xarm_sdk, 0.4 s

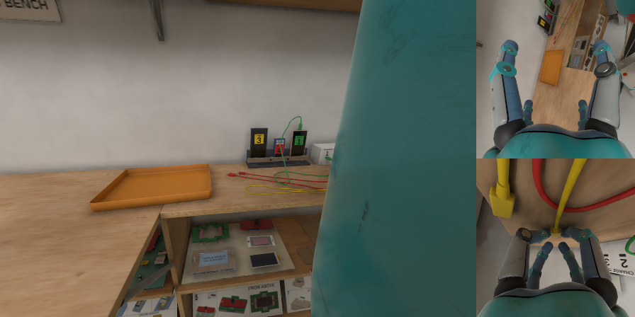R 19 -750 20, -32 -59 -74, 37 -80 48, 20, tips 0 -18 123, 18 0 124, 0 15 122, -15 0 122. L 343 41 443, 6 -83 -55, -100 -2 -9, 126, tips 0 73 123, 73 0 123, 0 -73 123, -73 0 123. Base. Head -57 20. Camera 126 -78 281, 51 -79 -34, -84 -54 0
right.set_servo_cartesian([18.7, -750.0, 20.2, 147.2, 28.2, 7.8])
right.set_gripper_position(135)
right.move_thumb(0.0, -18.0, 123.1)
right.move_index(18.4, 0.0, 123.8)
right.move_middle(0.0, 15.4, 122.3)
right.move_ring(-15.0, 0.0, 122.4)
left.set_servo_cartesian([342.8, 40.8, 442.7, -170.7, -56.1, -96.7])
left.set_gripper_position(850)
left.move_thumb(0.0, 72.7, 123.1)
left.move_index(72.8, 0.0, 123.1)
left.move_middle(0.0, -72.8, 123.1)
left.move_ring(-72.8, 0.0, 123.1)
base.move(0.0, 0.0, 0.0)
head.move(-57.3, 20.0)

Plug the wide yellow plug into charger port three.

right.set_servo_cartesian([18.3, -749.1, 16.5, 147.2, 28.2, 7.8])
right.set_gripper_position(0)
right.move_thumb(0.0, 3.9, 108.6)
right.move_index(-13.9, 0.0, 100.6)
right.move_middle(0.0, -11.7, 102.4)
right.move_ring(11.3, 0.0, 103.8)
left.set_servo_cartesian([342.8, 40.6, 442.7, -170.6, -56.1, -96.8])
